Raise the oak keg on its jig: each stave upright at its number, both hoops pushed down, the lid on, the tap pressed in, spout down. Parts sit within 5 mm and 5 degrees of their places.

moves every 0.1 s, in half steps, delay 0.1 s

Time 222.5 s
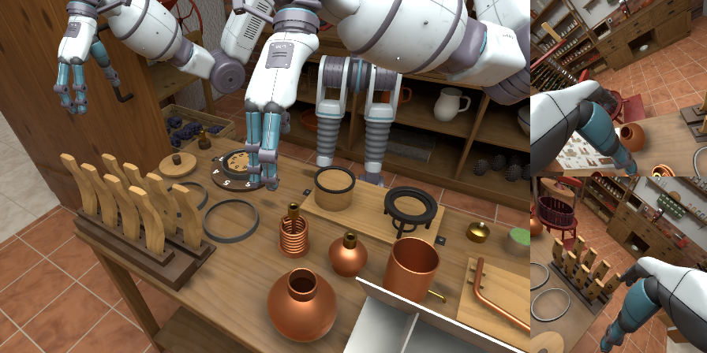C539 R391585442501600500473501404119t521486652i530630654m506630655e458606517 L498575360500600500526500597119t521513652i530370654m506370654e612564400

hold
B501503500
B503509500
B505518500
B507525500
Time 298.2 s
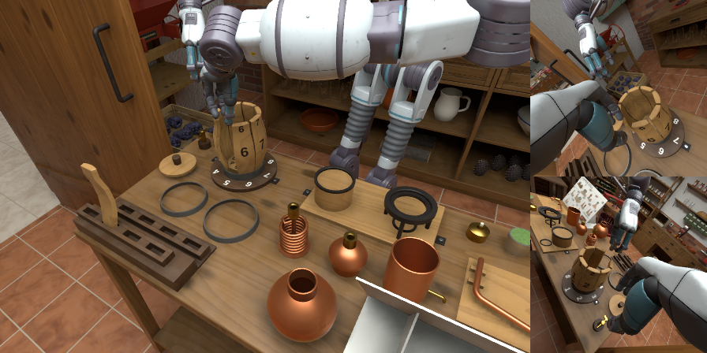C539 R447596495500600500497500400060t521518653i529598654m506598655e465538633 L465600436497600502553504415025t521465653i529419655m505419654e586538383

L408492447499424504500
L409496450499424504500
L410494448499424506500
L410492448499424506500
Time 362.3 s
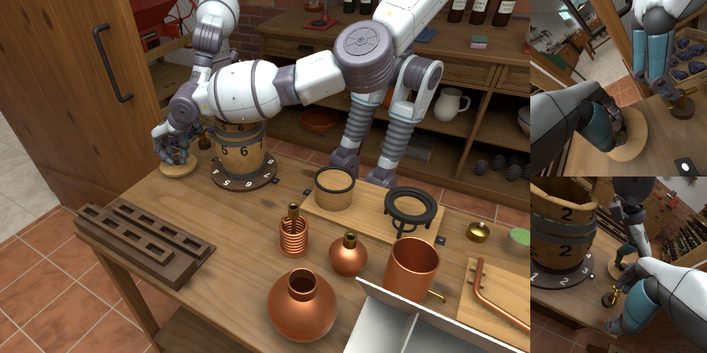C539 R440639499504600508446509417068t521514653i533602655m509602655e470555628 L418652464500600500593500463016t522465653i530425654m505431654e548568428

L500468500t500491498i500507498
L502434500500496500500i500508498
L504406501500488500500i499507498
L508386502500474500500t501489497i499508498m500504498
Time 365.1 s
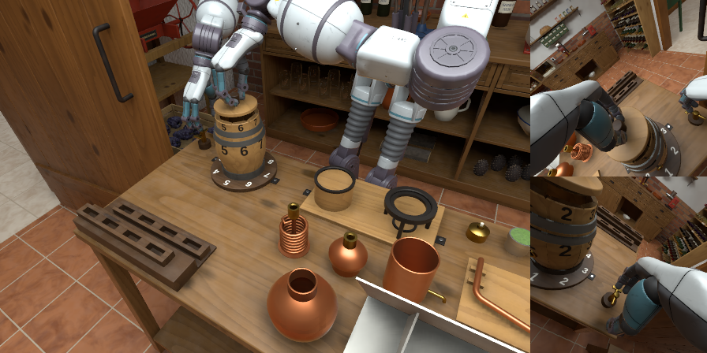C539 R440639499504600508446509417068t521514653i533602655m509602655e470554628 L472599457500600500573500568016t521464653i530426655m506431654e578564400

R500498500
L500498500
hold
hold
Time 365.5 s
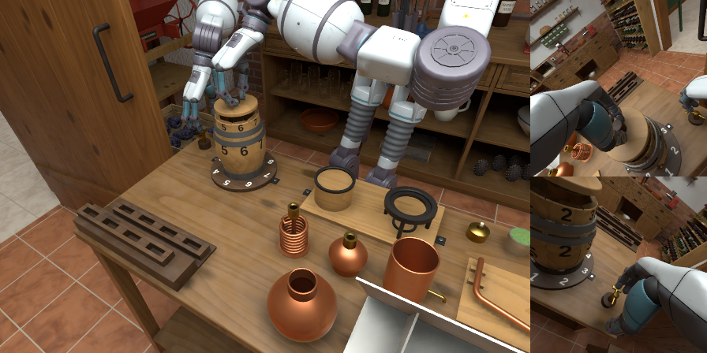C539 R440639499504600508446509417068t521514653i533602655m509602655e470554628 L472598457500600500573500568016t521464653i530426655m506431654e578564400

R496500491t500501500i500498500m500498500 L500508500
R490502481500498500500t500502500i500499500m500499500 L498516500
R483506469t500506500i500497500m500497500 L498522500
R479514468500496500500t500502500i500498500m500498500e487512466 L498520500501500502500
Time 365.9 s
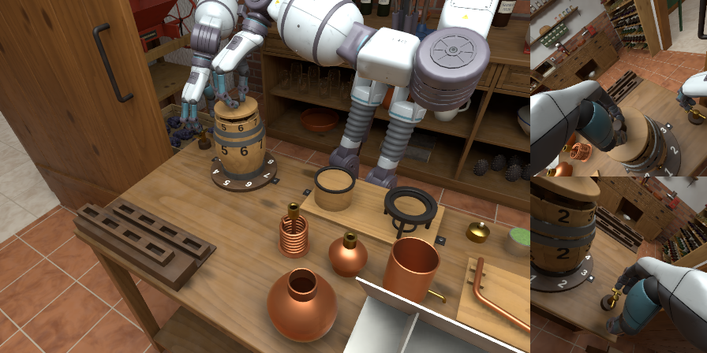C539 R438639497504600508446509416066t521515653i533601655m509601655e469555626 L472601457500600499573500568016t521464653i530426655m506431654e578565400

R485526476t500504500i500497500m500497500 L500516500
R492534490t500499500i501500500m501500500 L502514500
R500534500m500501500
R501526502t500501500i500498500m500498500 L500502502t503486496m500503499
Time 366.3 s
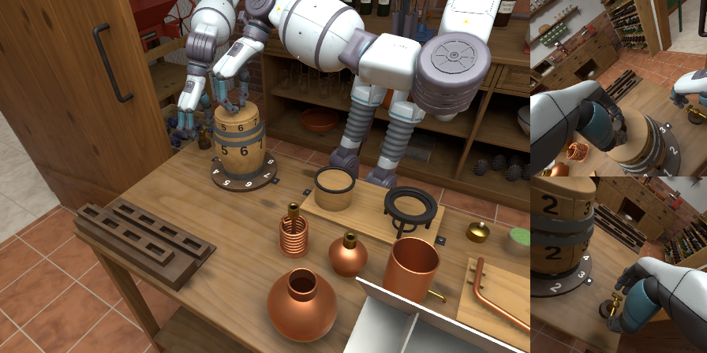C539 R436644492505600508448509415061t522518653i534599655m509599655e468558621 L472604456499600500573501568016t521464653i530426655m506431654e580567400

R500516502t500505500i500495500m500495500
Rm500495500
Rt500504500i500495500m500495500
Rt500504500i500495500m500495500
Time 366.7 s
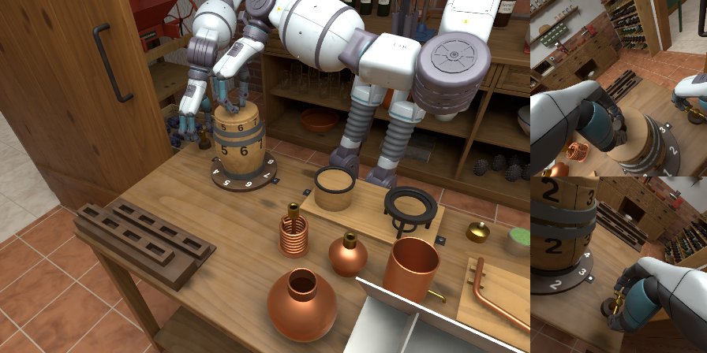C539 R436647493504600508447509415053t522521653i534595655m509595655e468560620 L472604457499600500573501568016t521464653i530426655m505431654e580567401

Rt500500499i499500500m500499500
Rt500506499i499498500m500498499
Rt501511498i499496499m500496498
R500498500t501514498i500493499m499494498
R500486500
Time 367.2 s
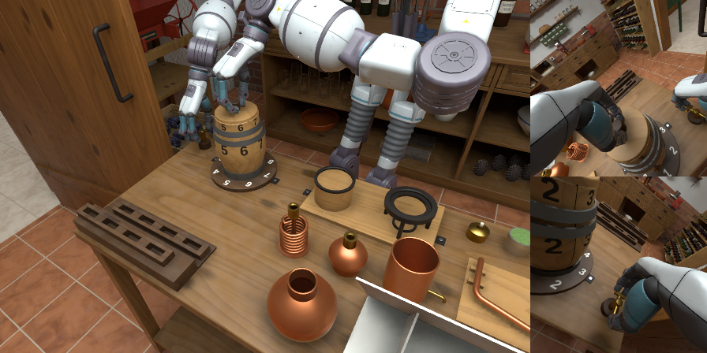C539 R436647493504600508447509415051t522522653i533594655m509593654e468560620 L472604457499600500573501568015t521464653i530426655m505431654e580567401

R500472500t500514498i500492499m500493498
R504460501495500503500
R512458503490500506500
R527470506478500513500i499493499e518484547
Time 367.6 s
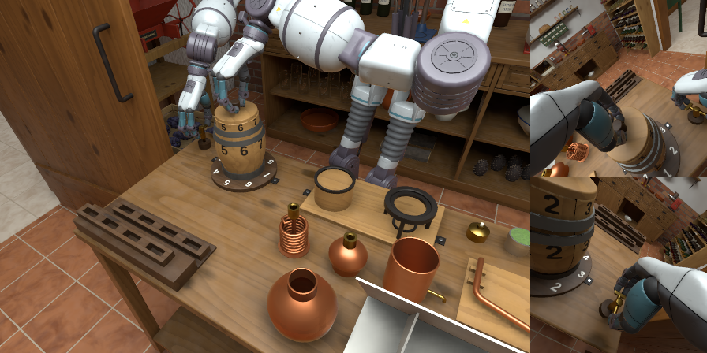C539 R436643493504600506447507415050t521523653i534593655m509593654e468558622 L472604457499600500573501568015t521464653i530426655m505431654e580567400

R539486509469502519500e532492563
R549498512464500522500e548510567
R543500508466500521500e554524558
R537502507469498519500
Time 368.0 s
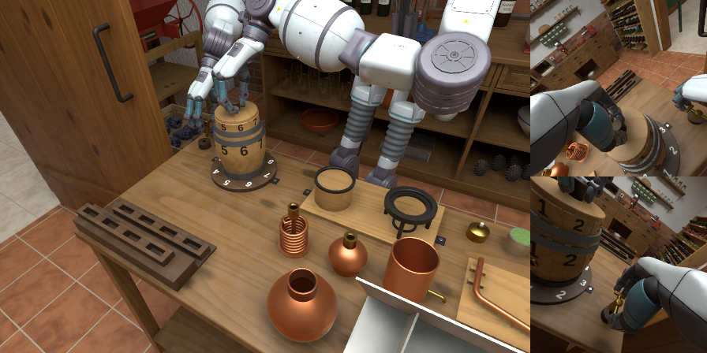C539 R442638493491599487447485416050t521523653i534593655m509593654e474557633 L472604457499600500573501568015t522464653i530426655m505431654e580567400

R534502506471498518500
R534506506474500516500
R534504506474500516500
R534504506474500516500
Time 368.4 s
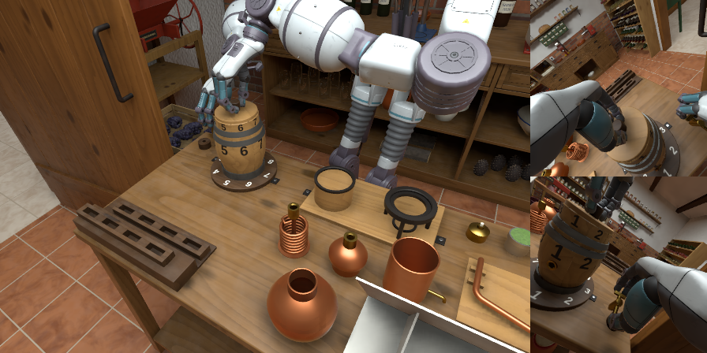C539 R449638494479592467451461422050t521523653i534593655m509593654e487565642 L472604457499600500573501568015t522464653i530426655m505431654e580567400

R532506505474500516500
R532506505474500516500
R529506507474502516500
R525506506476502515500
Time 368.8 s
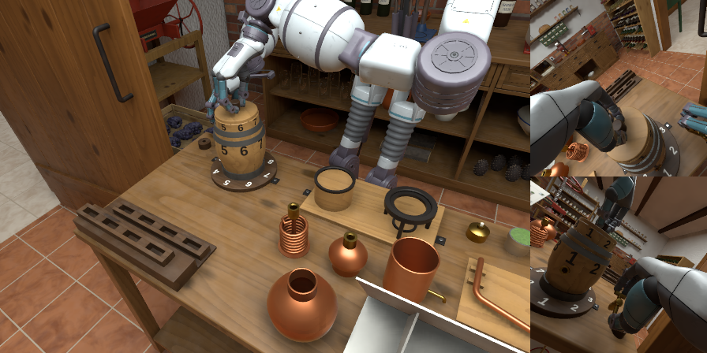C539 R455638494470582451457442430050t521523653i534593655m509593654e510581647 L472604457499600500573501568015t522464653i530426655m505431654e580567400

R523508506478502513500
R521506505480502514500 Li499511496m501503499
R521508505481502512500t502514498m499493499
R521506505481500512500
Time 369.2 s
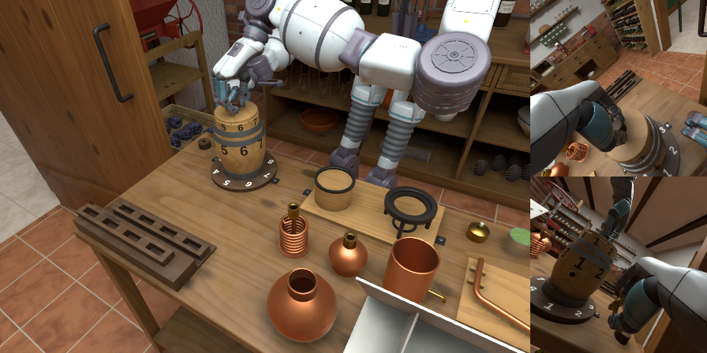C539 R460638495462570439463428441050t521523653i534593655m509593654e544600642 L472604457499600500573501568015t522464653i530426655m506431654e580567400

R523506506481500512500
R528506505478502515500
R533508502474502516500e625536390
R539508501471500518500e596522406
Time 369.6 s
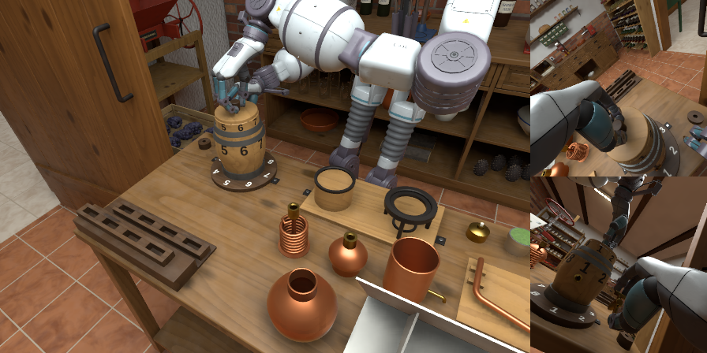C539 R465639496456557430470418452050t522523653i534593655m509592654e575611623 L472604457499600500573501568016t522464653i530426654m506431654e580567400

R539506501469500519500e565514425
R550508495462500522500e552510430
R564510489459500525500e533510438
R569506479464500522500e515506464
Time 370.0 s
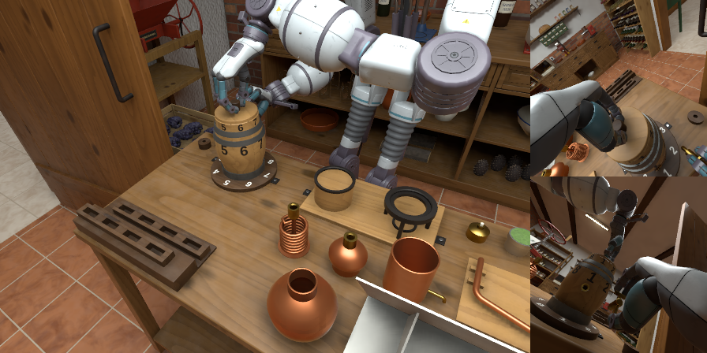C539 R474640496450533420482406472050t522523653i534593655m509592654e592615606 L472604457499600500573501568016t522464653i530426654m506431654e580567401

R562506474476500515500e499502494
R545502474486500509500e487500513
R532500479e483500521
R517502488e484498523
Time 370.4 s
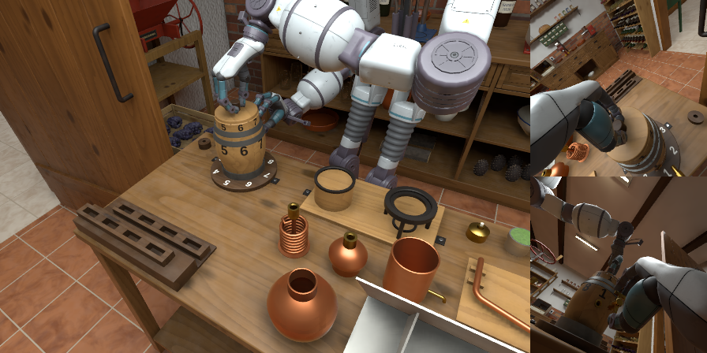C539 R487640491446511416495401491050t522523653i534593655m509592654e594615602 L472604457499600500573501568016t522464653i530426654m506431654e580567401

R508500494500498500500e481500518
Re485500513
hold
hold
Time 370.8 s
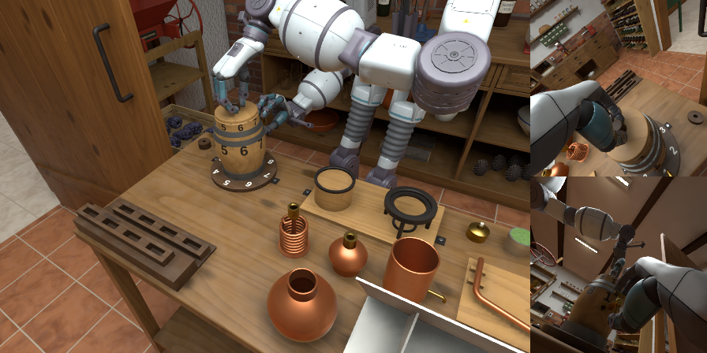C539 R489640489447510416495400492050t522523653i534593655m509592654e591615606 L472604457499600500573501568016t522464653i530426654m506431654e580567401

hold
hold
R500500498
R503500497e492500506
R503500495t500514498e487500511
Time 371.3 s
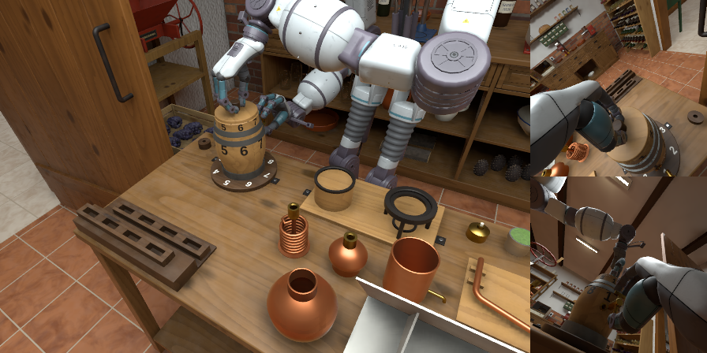C539 R489640489447510416495400492050t522523653i534593655m509592654e591615606 L472604457499600500573501568016t522464653i530426654m506431654e580567401

R503500495e487500513
R504500493e487500511
R504500491e485500511
R504498491e486500509
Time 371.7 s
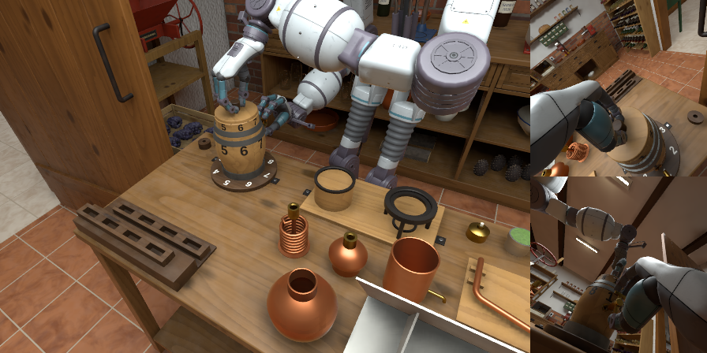C539 R490640488447510416495400492050t521523653i534593655m509592654e589615608 L472604457499600500573501568016t522464653i530426654m506431654e580567400

R504500491502500499500e488500507
R504500491e488500509
R500500492e484500508
R498502491e480502508
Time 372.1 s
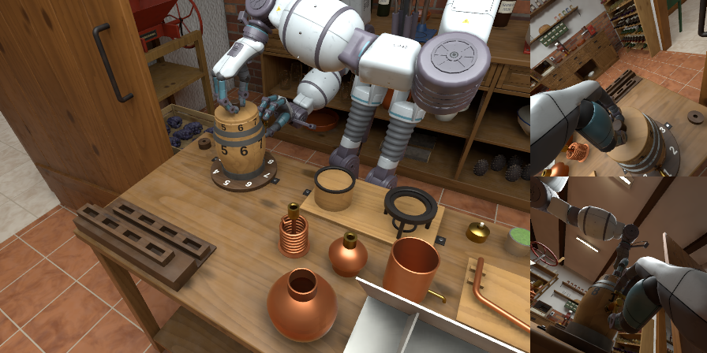C539 R491640486447511416495401491050t521523653i534593655m509592654e586615610 L472604457499600500573501568016t522464653i530426654m506431654e580567401

R495500488e478502505
R494502490e478502505
R500500500e500500500 L500500500
hold
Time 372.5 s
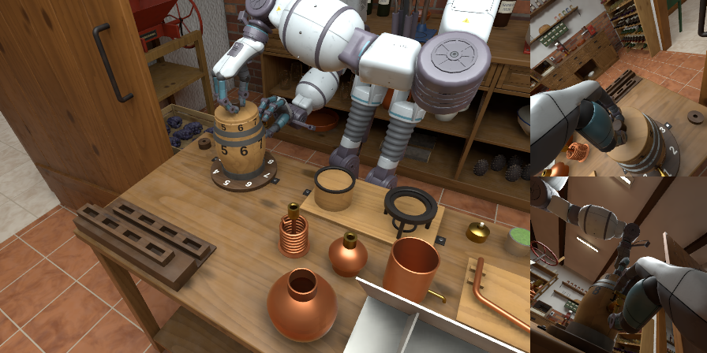C539 R490640484447510416495401491050t521523653i534593655m509593654e582615612 L472604457499600500573501568016t522464653i530426654m506431654e580567401

hold
hold
R498498500
hold
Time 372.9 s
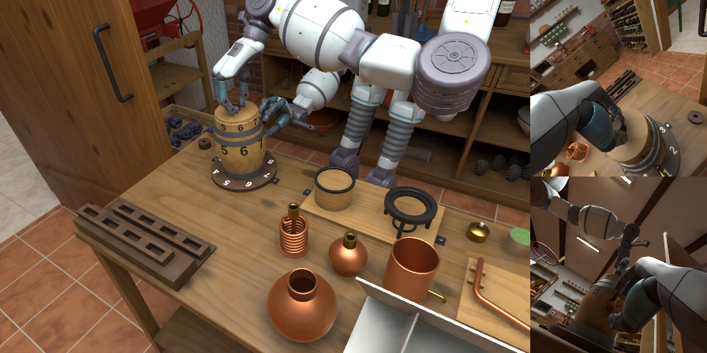C539 R491640485447511416495401491050t521523653i534593655m509592654e583615611 L472604457499600500573501568016t522464653i530426654m506431654e580567400

hold
R498498501500498500500
R497496505500494500500e473498520
Re465496525
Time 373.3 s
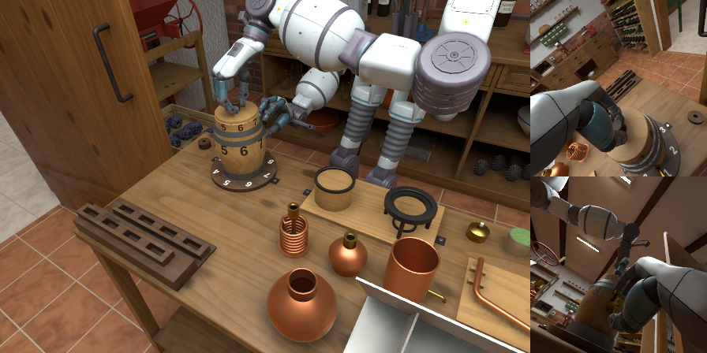C539 R490640485448511415495401490050t521523653i534593655m509592655e583615612 L472604457499600500573501568016t522464653i530426654m506431654e580567400

R496500501
R495500495
R497502493e488502499
R498500491e488502499
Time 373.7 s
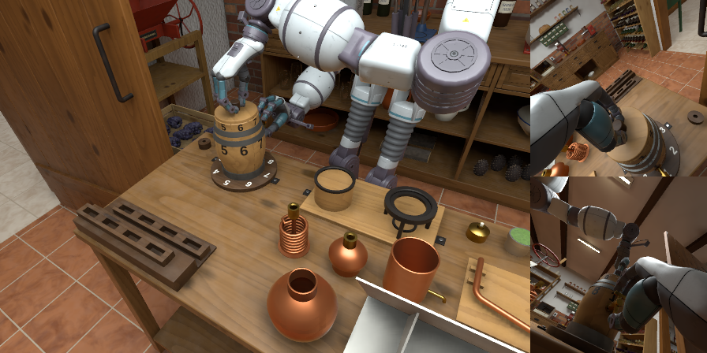C539 R489640485449511414495401490050t521523653i534593655m509593654e578615615 L472604457499600500573501568016t522464653i530426654m506431654e580567401

R494500492e491504496
R494500492e496504493
R496500493e496504493
R496498493e496504493
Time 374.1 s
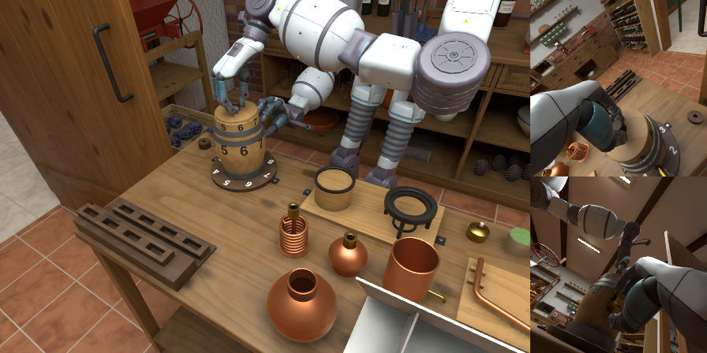C539 R489640483449511414495401491050t521523653i534593655m509593654e576615614 L472604457499600500573501568016t522464653i530426654m506431654e580567400

R496500493
hold
hold
Rt501512499
Rt500506499i500497499m500497499
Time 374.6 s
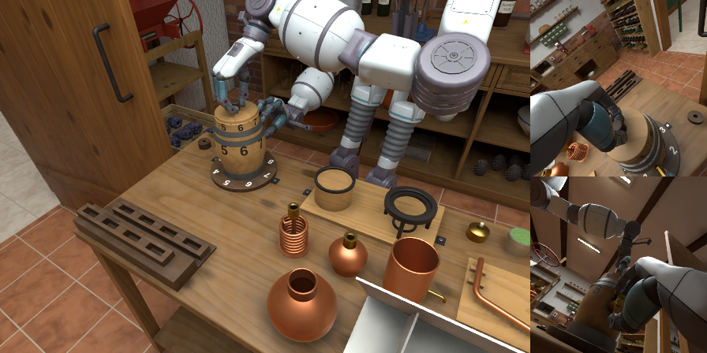C539 R488640482449511414495401491050t521523653i534593655m509592654e576616613 L472604457499600500573501568016t522464653i530426654m506431654e580567400

Rt500501500i500501500m500501500
Rt500500499
Rt500499500i500501500m500501500
Ri500501500m500501500
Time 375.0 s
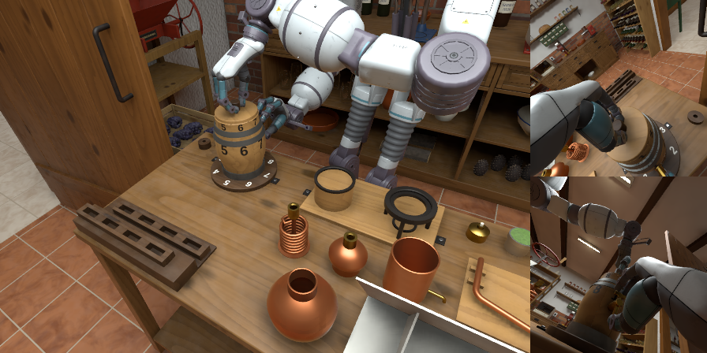C539 R488639482449511414495401490053t521521653i534594655m509594654e576616613 L472604457499600500573501568016t522464653i530426654m506431654e580567400

Rt500499500i500502500m500502500
Rt500496500i500506500m500506500
Rt501494500i500506500m500506500
Rt501494500
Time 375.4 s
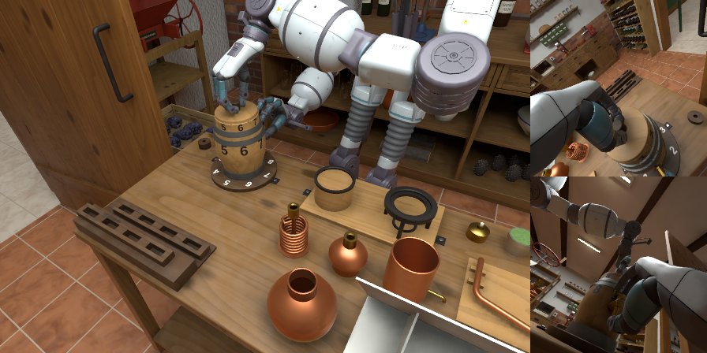C539 R488640482449511414495401490061t521517653i534598654m509598654e576616613 L472604457499600500573501568016t522464653i530426654m506431654e580567400

Rt500498500
hold
Rt500501500
Rt500501500
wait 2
R505506503498502501500
R512508509498506501500e508498502
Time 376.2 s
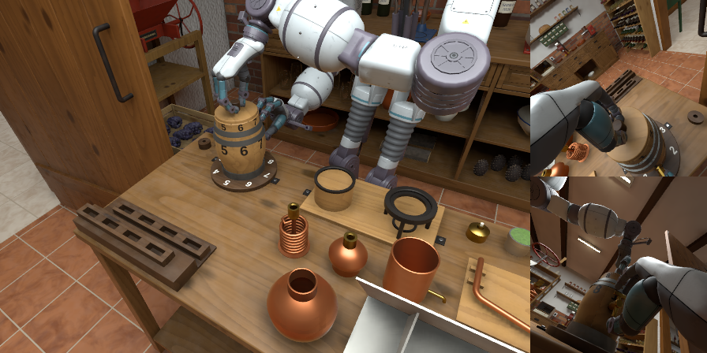C539 R488640482449511414495401490066t521515653i534600654m509600654e576616613 L472604457499600500573501568016t522464653i530426654m506431654e580567400

R521502524498504501500e514490520 Lt501486496m500502499
R524490537
R518472529
R507454512
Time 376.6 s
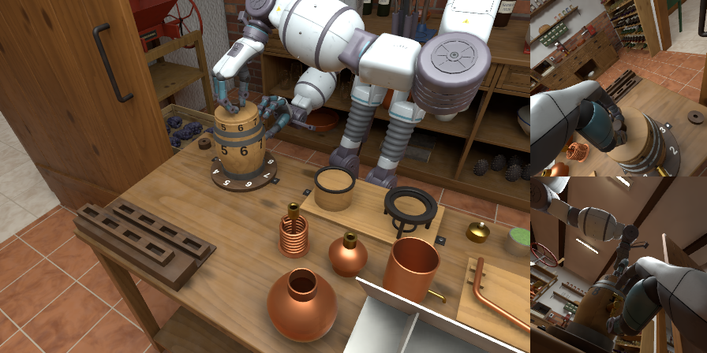C539 R491639487447509415496400492066t521515653i534600654m509601654e579614616 L472604457499600500573501568016t522464653i530426654m506431654e580567401

R498450500
R497462495
R496478491
R495492488
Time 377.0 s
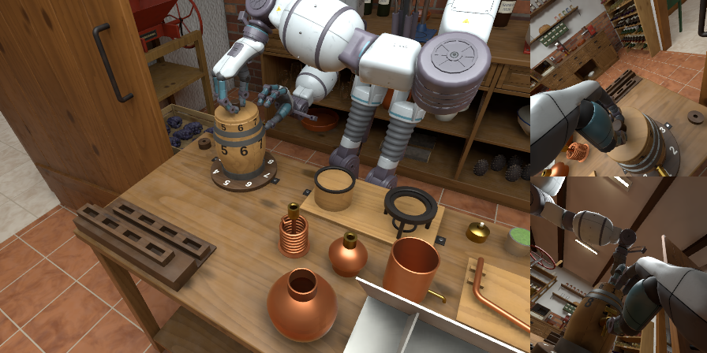C539 R492631488447509415495400492066t521515653i534600654m509601654e581612620 L472604457499600500573501568016t521464653i530426654m506431654e580567401

R493496488
R492496490
R494496492
R494496492
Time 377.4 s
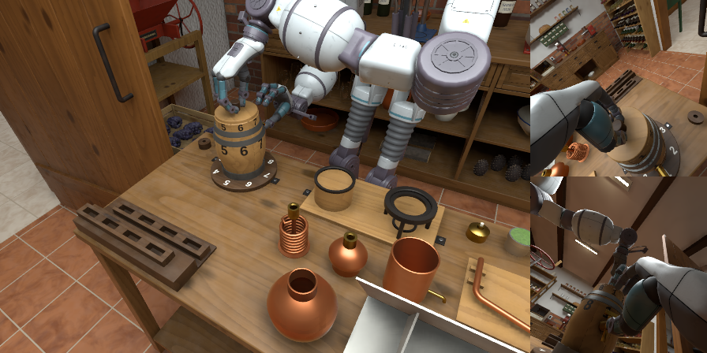C539 R491629486447509415495400492066t522514653i534600654m509601654e580613619 L472604457499600500573501568016t521464653i530426654m506431654e580567401

R491498488
R490498483t500502501
R488498481t500503501
R485498478t500505501
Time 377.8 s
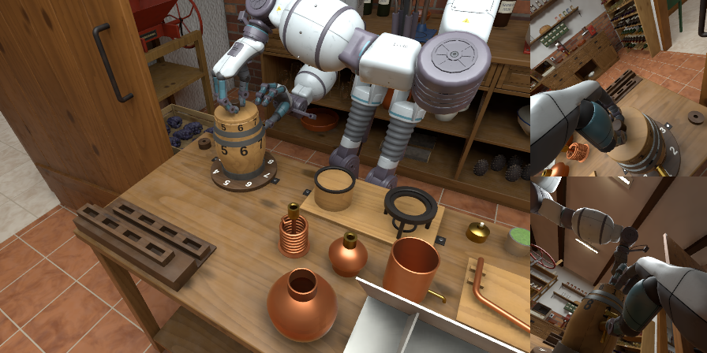C539 R491629485448511415495401491068t522512653i534600654m509601654e580613619 L472604457499600500573501568016t521464653i530425655m506431655e580567400

R483500477
R481500475t500507500
Rt500508500
Rt500508500
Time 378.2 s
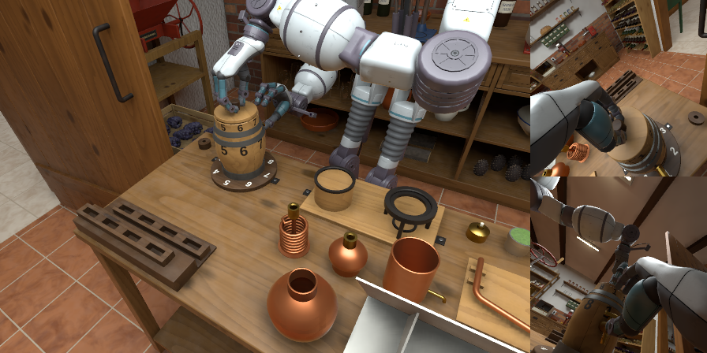C539 R491629485448514416493401488069t521511653i534600654m509601654e580612620 L472603457498600499573502568016t521463652i530425655m506430655e580567400

Rt500509501
hold
Rt500509501
R488502483t500510500
R491502488
R496502493
